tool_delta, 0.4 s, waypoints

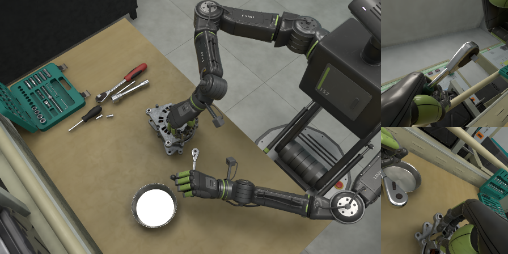R -36 1073 558, -1 100 0, -95 -1 -31, 4, tips 16 38 123, 24 59 125, 7 55 124, -10 40 60, -21 39 54. L -66 1055 373, -94 34 -4, 34 94 -7, 0, tips 26 -67 106, 21 -44 62, 5 -40 64, -10 -36 59, -18 -33 50. Camera 1968, -1 88 47, 100 1 0

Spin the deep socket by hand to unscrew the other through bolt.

R500501499499500410496t499509497i499494498m499498499r500501497l500501498 L499500500500500500500t501483485i499505499m500500499r499498498l502497499
